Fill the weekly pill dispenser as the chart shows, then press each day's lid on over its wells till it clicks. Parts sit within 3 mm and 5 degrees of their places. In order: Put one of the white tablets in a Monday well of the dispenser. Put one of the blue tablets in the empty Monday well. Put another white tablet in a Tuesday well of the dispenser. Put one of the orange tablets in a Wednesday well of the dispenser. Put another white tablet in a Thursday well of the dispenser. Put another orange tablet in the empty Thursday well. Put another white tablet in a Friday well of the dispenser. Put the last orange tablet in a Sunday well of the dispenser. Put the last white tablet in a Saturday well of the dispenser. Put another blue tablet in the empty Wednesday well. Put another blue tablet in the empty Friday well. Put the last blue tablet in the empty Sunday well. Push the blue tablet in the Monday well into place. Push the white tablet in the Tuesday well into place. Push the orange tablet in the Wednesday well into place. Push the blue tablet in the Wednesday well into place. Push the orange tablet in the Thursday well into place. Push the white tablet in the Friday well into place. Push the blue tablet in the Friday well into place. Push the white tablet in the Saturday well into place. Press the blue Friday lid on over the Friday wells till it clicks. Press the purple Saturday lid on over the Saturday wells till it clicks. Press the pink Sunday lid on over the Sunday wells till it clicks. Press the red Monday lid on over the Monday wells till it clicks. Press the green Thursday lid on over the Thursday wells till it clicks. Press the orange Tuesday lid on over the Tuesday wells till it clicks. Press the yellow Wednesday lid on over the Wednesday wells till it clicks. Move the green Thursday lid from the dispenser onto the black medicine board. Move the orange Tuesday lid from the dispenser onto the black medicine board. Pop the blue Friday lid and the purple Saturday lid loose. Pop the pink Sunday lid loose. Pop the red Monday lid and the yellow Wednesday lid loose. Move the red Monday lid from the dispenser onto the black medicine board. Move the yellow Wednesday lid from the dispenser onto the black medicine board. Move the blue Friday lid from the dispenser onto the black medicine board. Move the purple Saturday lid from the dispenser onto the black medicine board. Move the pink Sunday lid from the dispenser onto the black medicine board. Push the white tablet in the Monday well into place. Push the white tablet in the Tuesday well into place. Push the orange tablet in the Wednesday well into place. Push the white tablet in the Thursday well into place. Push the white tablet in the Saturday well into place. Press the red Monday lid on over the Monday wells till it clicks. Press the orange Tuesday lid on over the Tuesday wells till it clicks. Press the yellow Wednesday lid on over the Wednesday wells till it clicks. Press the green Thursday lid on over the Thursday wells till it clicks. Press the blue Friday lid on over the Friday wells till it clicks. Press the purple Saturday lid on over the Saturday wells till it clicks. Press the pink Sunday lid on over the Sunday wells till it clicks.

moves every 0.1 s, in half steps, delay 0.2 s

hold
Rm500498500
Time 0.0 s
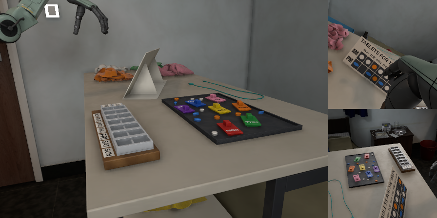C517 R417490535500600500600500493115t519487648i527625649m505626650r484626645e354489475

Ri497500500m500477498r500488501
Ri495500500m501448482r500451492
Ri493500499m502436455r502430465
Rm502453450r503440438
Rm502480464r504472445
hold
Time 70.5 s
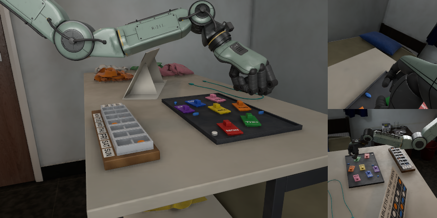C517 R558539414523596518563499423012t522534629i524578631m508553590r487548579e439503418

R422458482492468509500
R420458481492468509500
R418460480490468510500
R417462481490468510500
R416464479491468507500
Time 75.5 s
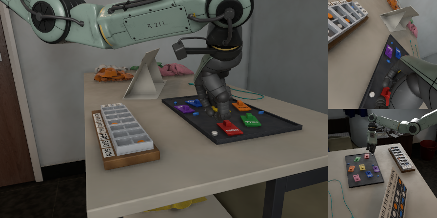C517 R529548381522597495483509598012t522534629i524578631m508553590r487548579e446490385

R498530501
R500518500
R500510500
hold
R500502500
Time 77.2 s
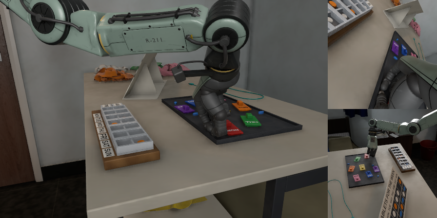C517 R528556382522597495483509598001t522541629i525568631m508553590r487548579e446490385

Rt500502498i500497498m500500499r500500499
Rt501504497i501495497m500499496r500500497
Rt501505497i501494497r500500496
Rm500500496
Rt500506498m500500496r500500497
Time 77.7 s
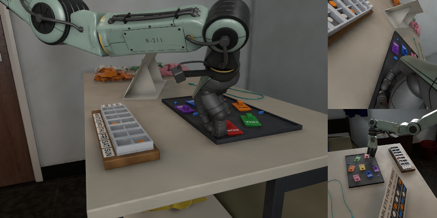C517 R528556382522597495483509598000t522541628i525568630m508552587r487548577e446490385

Rm500500496r500500497
Rm500500496r500500497
Rt501506497m500500496r500501497
Rm500500496r500501497
R500494500
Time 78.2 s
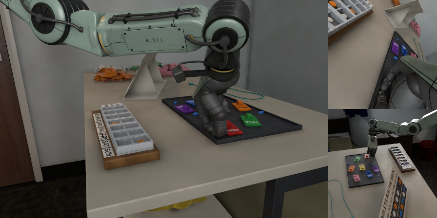C517 R528556382522597495483509598000t522541629i525568630m508552581r487549572e446490385

R500482500m500501497r500501497
R494474499500508500500
R479474496502520499500
R467478493503528500500m500501499r500502499
R460478491503532500500
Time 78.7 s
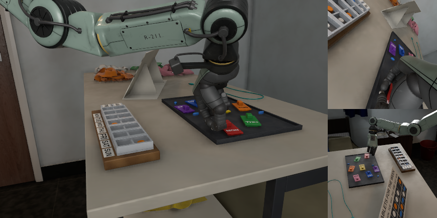C517 R526551381522597494490509599001t522541629i525568630m508553576r487550568e442495385

R454480490503536500500
R451484490503536500500
R450484488503536500500
R450486488503538500500
R450490488503538500500
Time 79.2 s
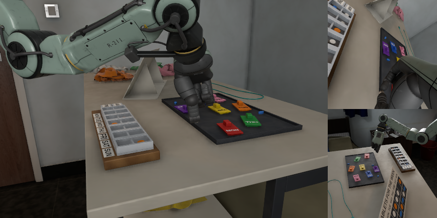C517 R513545378519598489526506596001t522541629i525568630m508554576r487552567e425510388

R449492487503538500500
R449492489503536500500
R450494488502536499500
R449496487502536499500
R449498487503536500500
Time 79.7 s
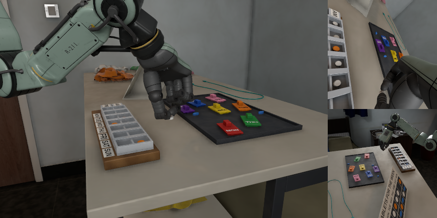C517 R500543375516598485556504583001t522541629i525568630m508554576r487552567e409520392

R451500485502536499500
R452504487500538500500
R450508488500538500500
R452510487502536499500
R453514486502536499500
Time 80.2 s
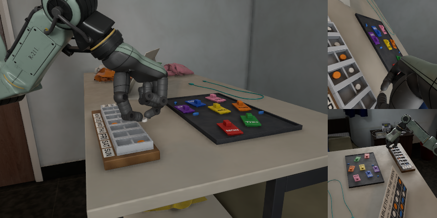C517 R486544371511598482581502558001t522541629i525568630m508554576r487552567e393527399

R459518486500532500500
R466520489499528498500
R481512495499516498500
R494504499
hold
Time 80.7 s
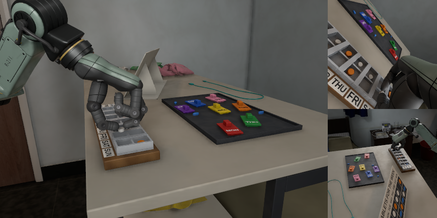C517 R476548368508598481594499534001t522541629i525568630m508554576r487552567e380530406

hold
R500504500t501505498i501496499
R503506500t500502499i500499499
R503506500t500499500i500501500
R500500500
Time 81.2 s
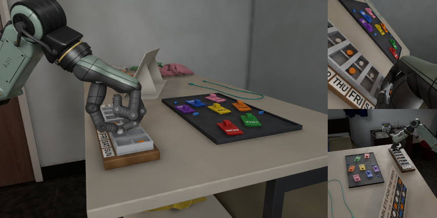C517 R476549368507598480594500534001t522541629i525568631m508554576r487552567e380530406

R500488500t500498500i500501500
R502476503502502499500t500497500i499505500m500499505r500498504
R512472519504502499500t500494500i499508500m500498508r500497507
R527472538508500497500t500494500i499509500m500498509r500497508
R540474555511498494500t500497500m500500507r500499507
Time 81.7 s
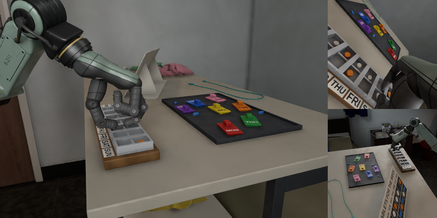C517 R477545370508598482594499534007t522537629i524573630m508553580r487550571e382529405

R550476568514498495500m500501506r500500505
R555478574515500493500
R555482577517500492500r500500502
R553488578517498492500
R555490577517498492500
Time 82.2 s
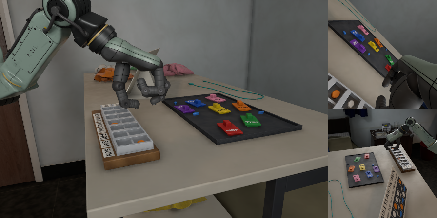C517 R491538388513599494594490533012t522534629i523579630m508553589r487549579e388528405

R550496568514498492500
R543502558512498493500
R532508544511498494500
R521510530
R509508515503500498500
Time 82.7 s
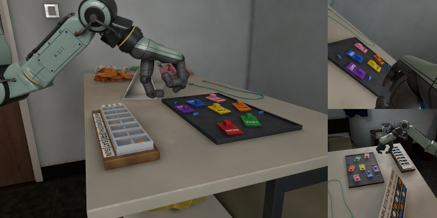C517 R504538406518598506592481533013t522534629i523579630m508553589r487549580e393527407

hold
hold
hold
Rt505502501i499504503m500500502
Rt530516502i499521511m499499518r500499508
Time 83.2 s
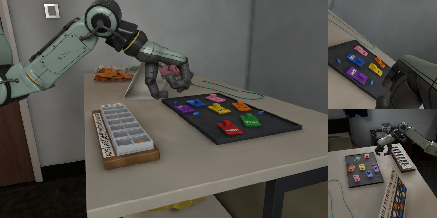C517 R505539408519598507592479533013t522534629i523579630m508553589r487549580e393528407

Rt551537494i501559506m497534554r498510540
Rt552557478i507577490m497597552r494559563
Rt527566463i510561481m499621516r491612537
Rt499556464i510530483m501591483r493613495
Rt485535475i506511490r497568472
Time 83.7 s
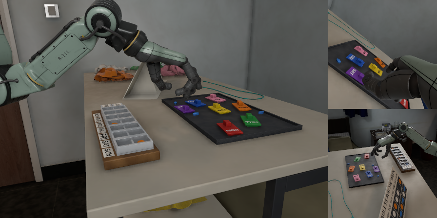C517 R505539408519598507592479533041t585600604i530662626m505658642r479631644e393528407

Rt488514491i503503497m500508494
Rt495497506i502493507m500472516r500493505
Rt493486517i503483514m500405515r503436527
Rt483478521i503469521m501377468r507384499
Rt474476519m501408434r508392448
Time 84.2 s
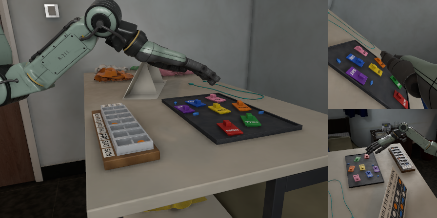C517 R505539408519598507592479533000t567614601i536655632m506611651r478632642e393528407

Rt479485508i501486508r512440431
Rt487492503i500493504m500496474r503488453
Rt495498500m500500492r499499487
Rt499497501m500501494r500501493
R500514500t500498500m500501495
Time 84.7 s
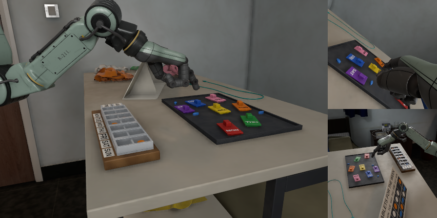C517 R505539408519598507592479533000t542595613i537633645m507547582r487545574e393528407

R500540500
R500558500
R500562500
R499554498
R499538498
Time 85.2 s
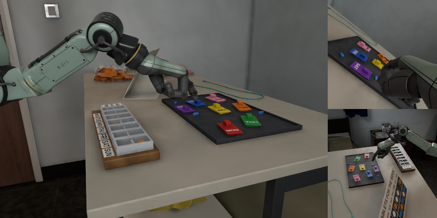C517 R505551408519598507592480533000t542593613i537632645m507548577r487545571e389528408

R498522501
R498514501
R500508500
hold
R500504500500500500500
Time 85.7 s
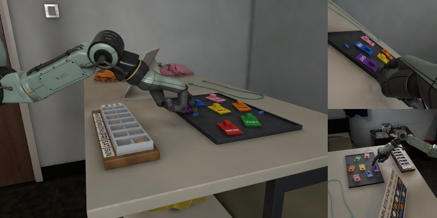C517 R505556408520598507592479533000t542593613i537633645m507548577r487545571e387529409

hold
hold
R501500512498516501500
R503500523500532503500i499498500
R503502530498538501500
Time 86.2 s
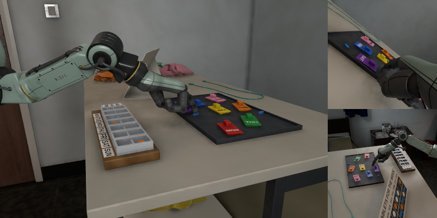C517 R505556410521598506594478525000t542593613i537633645m507548577r487545571e385529409

R503502530498538501500
R506500531500536500500i500498501
R508500529500534500500
R506498518498522501500i500498501
R502492506
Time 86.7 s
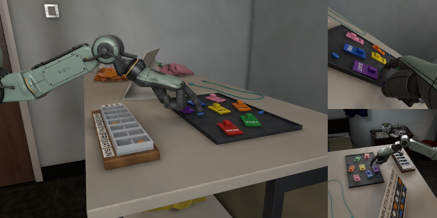C517 R506556417522598499597478495000t542593613i537632645m507548577r487545571e381530413

R500480500
R498470501i501500500
R491470515i500501500
R481476535
R471480553
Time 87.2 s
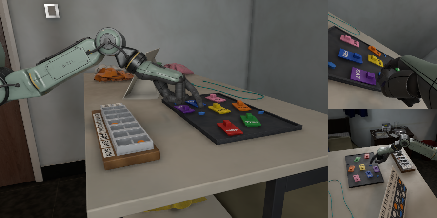C517 R506550419521598498597479492000t542593613i537631645m507548577r487545571e383530414

R459482568
R453484577
R455488578
R458494573
R465500563
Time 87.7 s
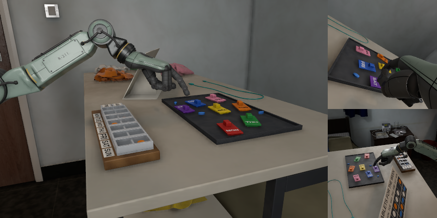C517 R494546439521598498597478492000t542593613i537631645m507548577r487545571e377530415

R473504546
R481508530
R491506515
R498504504
hold
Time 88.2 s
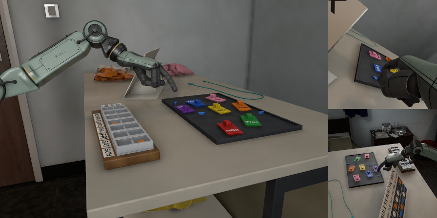C517 R488547448521598498597479492000t542593613i537631645m507548577r487545571e374530415

hold
R503520500
R506540501
R504540499
R502528499
R500518500
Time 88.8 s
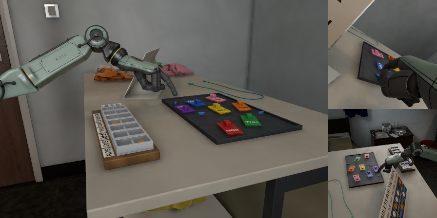C517 R489552448521598498597479492000t542593613i537631645m507548577r487545571e373530415

R500510500500498500500
R504504499501492502500
R510502497501484502500
R516502498500480500500i501500500
R518502496500480500500
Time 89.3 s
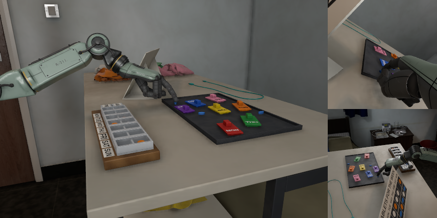C517 R490556448521598499598479496000t542593613i536632645m507548577r487545571e372530414

R518502496500480500500
R516500498500480500500
R516498498502480499500
R518498496500480500500
R519500498500480500500
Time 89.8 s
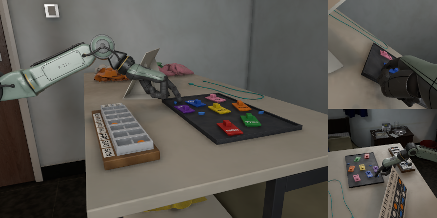C517 R495556448521598504596479517000t542593613i537632645m507548577r487545571e375530415

R519500498500480500500
R519500498500480500500
R519500498500482500500
R512494499502488499500
R503490500
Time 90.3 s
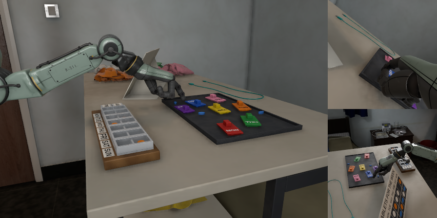C517 R500556447519598507591479535000t542593613i537632645m507548577r487545571e382530415

R498480501500500500500
R502470499
R516468488500502500500
R534472476500506500500
R555478463501508502500
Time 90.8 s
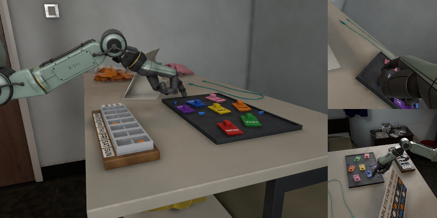C517 R501551447520598508591479537000t542593613i537632645m507548577r487545571e385529415

R570478450500510500500
R580482443500510500500
R581486442500512500500
R583488441499512498500
R583492441499512498500
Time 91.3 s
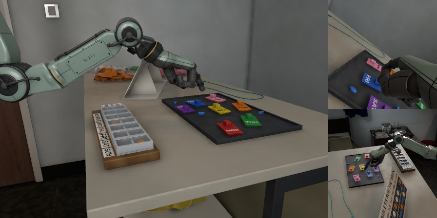C517 R519545434519598507594479529000t542593613i537632645m507548577r487545571e402525414

R583496441499512498500
R583500443499512498500
R576504448499510498500
R566508454499508498500
R547512466499508498500
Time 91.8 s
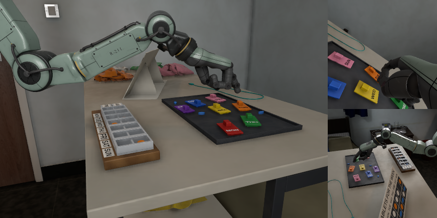C517 R542544418520598504596480518000t542593613i537632645m507548577r487545571e421516409

R531514478
R515510491
R503504498
hold
hold
